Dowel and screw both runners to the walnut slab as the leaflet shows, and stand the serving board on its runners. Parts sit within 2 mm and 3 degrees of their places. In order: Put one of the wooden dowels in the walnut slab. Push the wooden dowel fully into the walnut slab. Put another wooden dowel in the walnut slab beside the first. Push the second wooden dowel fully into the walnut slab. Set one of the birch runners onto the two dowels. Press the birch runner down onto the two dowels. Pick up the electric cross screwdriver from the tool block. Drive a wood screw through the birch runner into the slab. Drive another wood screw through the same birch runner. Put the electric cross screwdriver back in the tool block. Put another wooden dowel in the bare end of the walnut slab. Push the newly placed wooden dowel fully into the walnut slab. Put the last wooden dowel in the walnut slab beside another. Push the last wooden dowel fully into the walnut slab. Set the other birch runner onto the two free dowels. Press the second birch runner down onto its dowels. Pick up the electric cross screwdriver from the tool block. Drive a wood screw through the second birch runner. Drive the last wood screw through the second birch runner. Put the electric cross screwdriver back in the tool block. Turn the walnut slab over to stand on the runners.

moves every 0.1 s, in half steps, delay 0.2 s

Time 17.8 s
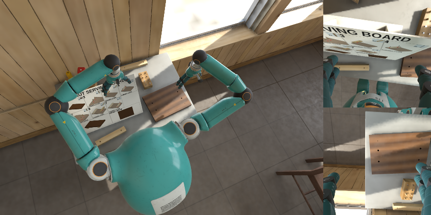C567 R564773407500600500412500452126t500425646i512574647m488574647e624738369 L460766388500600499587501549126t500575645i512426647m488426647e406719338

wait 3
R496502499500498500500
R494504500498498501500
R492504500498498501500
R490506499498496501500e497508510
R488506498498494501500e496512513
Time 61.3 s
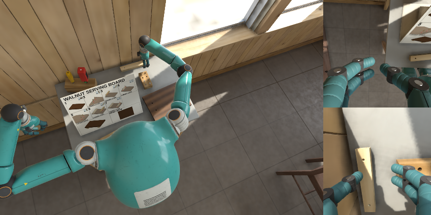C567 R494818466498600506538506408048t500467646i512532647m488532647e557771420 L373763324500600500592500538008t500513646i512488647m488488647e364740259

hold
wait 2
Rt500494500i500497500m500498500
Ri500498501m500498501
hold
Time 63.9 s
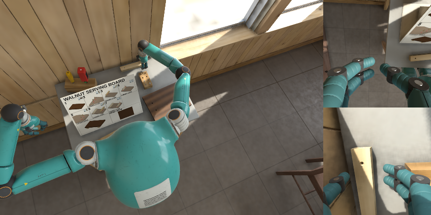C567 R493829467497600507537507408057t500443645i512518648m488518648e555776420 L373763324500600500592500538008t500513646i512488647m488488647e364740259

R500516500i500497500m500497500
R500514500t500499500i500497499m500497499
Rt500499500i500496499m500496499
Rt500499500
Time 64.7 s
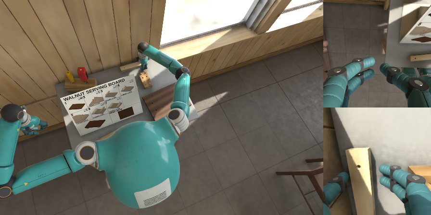C567 R493833467497600507537507408052t500441645i512511647m488511647e555777419 L373763324500600500592500538008t500513646i512488647m488488647e364740259

Rt500511500i500495500m500495500
Ri500497499m500497499
Rt500516499i500490495m500490495
Rt500528495i500482490m500482490
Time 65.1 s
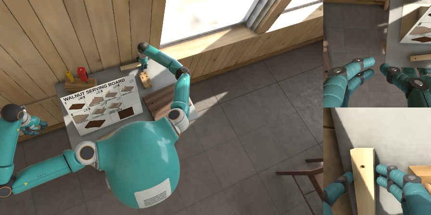C567 R493833467497600507537507408036t500452646i512506647m488506647e555777419 L373763324500600500592500538008t500513646i512488647m488488647e364740259

Rt500536491i500476486m500477487
Ri500476486m500478487
R500500500t500535491i500474486m500476487
hold
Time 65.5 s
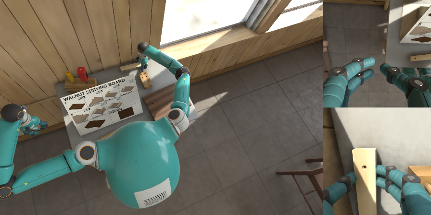C567 R493833467497600507537507408028t500458645i512503645m488502645e555777419 L373763324500600500592500538008t500513646i512488647m488488647e364740259

hold
Ri500474485m500476486
hold
hold
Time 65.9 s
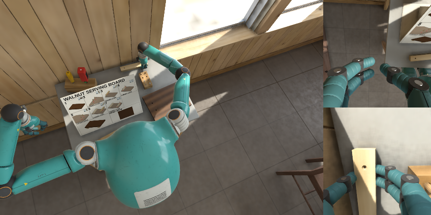C567 R493833467497600507537507408027t500458645i512503646m488502646e555777419 L373763324500600500592500538008t500513646i512488647m488488647e364740259

R500478500
R503456496
R512442488500504500500
R527438474498508500500
R547442456498514502500
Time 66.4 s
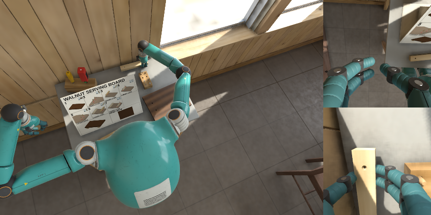C567 R493827466497600507537507407027t500458645i512503646m488502646e556775420 L373763324500600500592500539008t500513646i512488647m488488647e364740259

R564452441498518502500
R571456434496520501500
R572456432496522499500
R571456434496522499500
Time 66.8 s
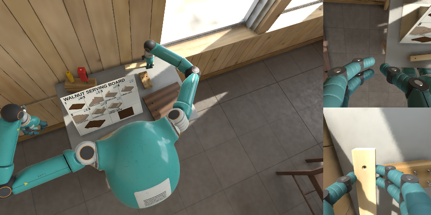C567 R505815456498600506527507404027t500458645i512503646m488502646e568770417 L373763324500600500592500538008t500513646i512488647m488488647e364740259

R571456434496520501500e575454457
R572456432496520501500e579448447
R572456432496522501500e574442440 Le502498498
R572456432494522501500
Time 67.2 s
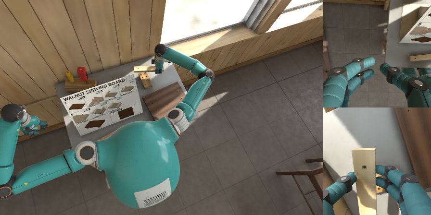C567 R521805441499600505511505401027t500458645i512503646m488502646e586762409 L373763324500600500592500539008t500513646i512488647m488488647e364740259

R571454434496522501500
R572456432496522501500
R573456434496520501500
R573456434496520499500
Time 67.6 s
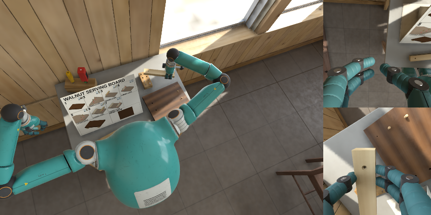C567 R535797428499600503497503400027t500458645i512503646m488502646e602748393 L373763324500600500592500538008t500513646i512488647m488488647e364740259

R571454434496522499500e518406367
R569456435498520502500e508428369
R564460441498518502500e504452379
R551468453498516500500e504482413
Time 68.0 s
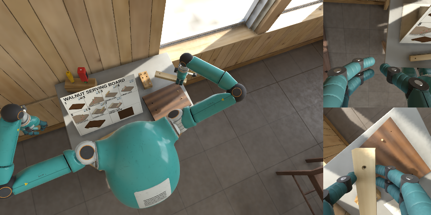C567 R551788413500600501481501402027t500458645i512503646m488502646e609726366 L373763324500600500592500539008t500513646i512488647m488488647e364740259

R534478468498510500500e507504449
R517490485498504500500e508508479
R505498497498502500500i500474484m500475485
R500500500
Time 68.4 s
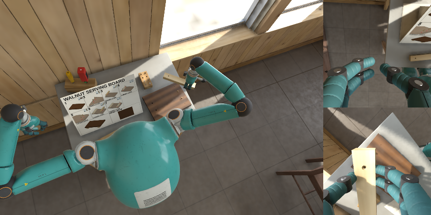C567 R562780402500600500470500405027t500458645i512503646m488502646e611720346 L373763324500600500592500538008t500513646i512488647m488488647e364740259

hold
B500500499
B499497493
B497491481
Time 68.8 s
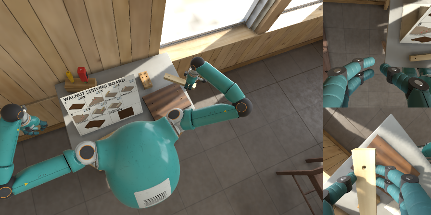C567 R562780402500600500469500405027t500458645i512503646m488502646e611721345 L373763324500600500592500538008t500513646i512488647m488488647e364740259

B494484466
B491478454
B489473444
B488470436
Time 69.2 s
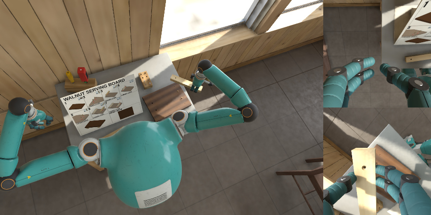C567 R575780397501600500462500407027t500458645i512503646m488502646e617721339 L380763333500600500595500531008t500513646i512488647m488488647e366740266

B487468431
B487467430
B487468431
B488470434
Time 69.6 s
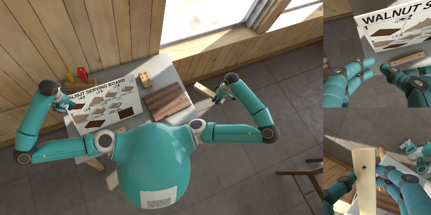C567 R608780379500600500445500417027t500458645i512503646m488502646e637721314 L404763355500600500599500512008t500513646i512488647m488488647e376740291

B489473441
B491477451
B493482462
Rm500475484 B496488475
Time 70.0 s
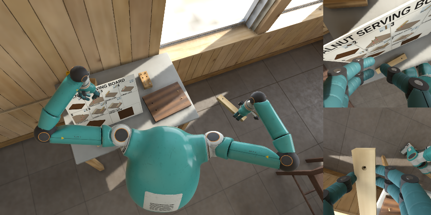C567 R635780355500600500430500429027t500458645i512503646m488502646e652721285 L431763371500600500600500493008t500513646i512488647m488488647e392739315

B498495489
hold
hold
hold
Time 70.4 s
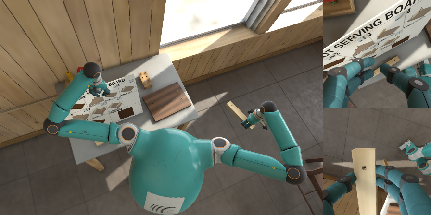C567 R644780346500600500425500434027t500458645i512503646m488502646e656721272 L441762375500600500599500486008t500513646i512488647m488488647e400739323

hold
R485508512 L521506505500498500500
R465516528500502500500 L543514512500494500500e506482523
R446526545500504500500 L565522521500490500500
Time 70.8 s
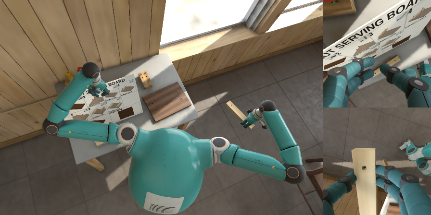C567 R643780347500600500425500434027t500458645i512503646m488502646e656721273 L440763375500600500599500487008t500513646i512488647m488488647e399740323

R433534554500506500500 L582526528500486500500
R427536556 L591528529499486498500
R428536558503504501500 L591528527499488498500
R425536557503506501500 L589528527501486497500
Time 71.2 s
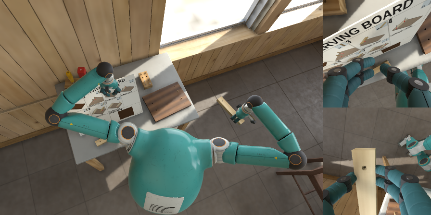C567 R630787356501600499423500436027t500458645i512503646m488502646e664725288 L456768380499600500600501495008t500513646i512488647m488488647e401736333

R425536557501506502500e517606651 L589528527502486499500e540494592
R424536560500506500500e491586644 L591530529500486500500e549490593
R422538560502506499500 L593530532499486498500e558496594
R422540560500506500500m500474483 L591530535499486498500e563502590
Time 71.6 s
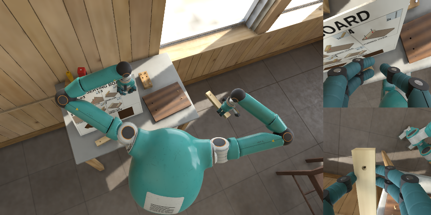C567 R614795369500600499421500439027t500458645i512503646m488502646e672746319 L476774386499600500600501505008t500513646i512488647m488488647e409734354

R423538558501504502500 L590530537501486497500
R423536558503504501500 L588530543501486497500
R423538558502506499500e444520580 L587530545500486500500
R424538560502506499500e439510573 L585530548502486499500
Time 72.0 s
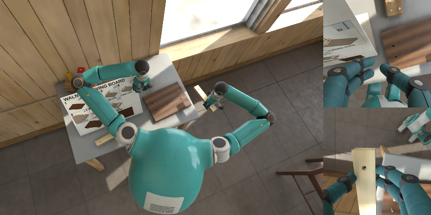C567 R597803382500600499418500443027t500458645i512503646m488502646e663761346 L496781394500600500599500516008t500513646i512488647m488488647e423734375

R426536561503506501500e437518566 L582530551501486497500
R428538558503506501500 L580530556501484497500
R431534555503504501500 L581528558502484499500
R450534539503502501500 L579530559502486499500
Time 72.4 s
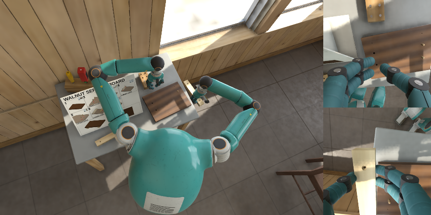C567 R582811394500600499416500446027t500458645i512503646m488502646e649766364 L513787404499600499597501525008t500513646i512488647m488488647e440737389

R473532520 L578530561501486497500
R490522508 L578528561502486499500
R499508503 L578528561502486499500e585514518
L574530558502488499500e585512512
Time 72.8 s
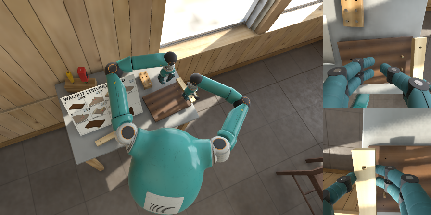C567 R570819402500600500415500448027t500458645i512503646m488502646e638771372 L533795419500600499593501538008t500513646i512488647m488488647e459741398

L566532553502488499500
L545534535502492499500
L519536518
L505524507
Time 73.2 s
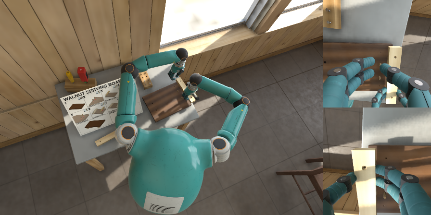C567 R570819403500600500415500448027t500458645i512503646m488502646e638772372 L548802430499600499588501547008t500513646i512488647m488488647e478745401

hold
hold
R500500500500502500500
R500500500
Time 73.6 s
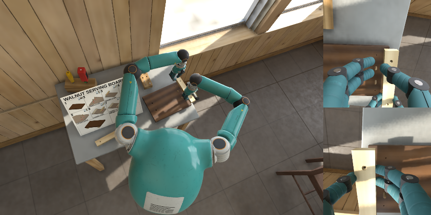C567 R570819403500600500415500448027t500458645i512503646m488502646e638772372 L549806432499600500588500547008t500513646i512488647m488488647e482748401

hold
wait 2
R481502490501500504500 L504518492499498498500
R463504480500500506500 L506536483
R459506476500500506500 L509544478500498500500
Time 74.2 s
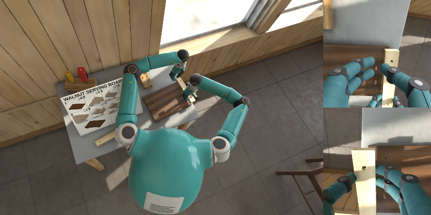C567 R570819403500600500414500449027t500458645i512503646m488502646e638772372 L549806432500600500588500547008t500513646i512488647m488488647e481748401

R467510480500500506500 L509544478500498500500
R481516490 L507538485
R495518498 L504528494
R500514500 L501524497
